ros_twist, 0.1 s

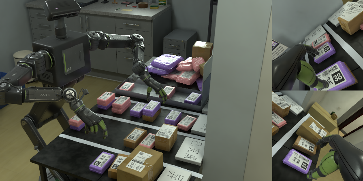R 469 -270 184, 7 2 -100, 99 14 7, 85, tips 15 -3 125, 24 97 126, 6 97 126, -10 40 66, -21 39 60. L 473 274 115, 8 2 -100, -99 -14 -8, 84, tips 15 3 124, 24 -96 125, 7 -96 126, -10 -40 64, -21 -38 58. Base. Camera 1377 -1248 1073, -51 74 -45, 83 56 -2

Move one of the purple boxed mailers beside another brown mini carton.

right_twist: {linear: {x: 0.000, y: 0.000, z: 0.000}, angular: {x: 0.00, y: 0.00, z: 0.00}}
right_gripper: {position: 0.085}
right_thumb: {thumb_x: 0.000, thumb_y: 0.000, thumb_z: 0.000}
right_index: {index_x: 0.000, index_y: 0.000, index_z: 0.000}
right_middle: {middle_x: 0.000, middle_y: 0.000, middle_z: 0.000}
right_ring: {ring_x: 0.000, ring_y: 0.000, ring_z: 0.000}
right_little: {little_x: 0.000, little_y: 0.000, little_z: 0.000}
left_twist: {linear: {x: -0.070, y: -0.010, z: -0.034}, angular: {x: 0.00, y: 0.00, z: 0.00}}
left_gripper: {position: 0.084}
left_thumb: {thumb_x: 0.000, thumb_y: 0.000, thumb_z: 0.000}
left_index: {index_x: 0.000, index_y: 0.000, index_z: 0.000}
left_middle: {middle_x: 0.000, middle_y: 0.000, middle_z: 0.000}
left_ring: {ring_x: 0.000, ring_y: 0.000, ring_z: 0.000}
left_little: {little_x: -0.005, little_y: -0.011, little_z: 0.011}
cmd_vel: {linear: {x: 0.000, y: 0.000}, angular: {z: 0.00}}
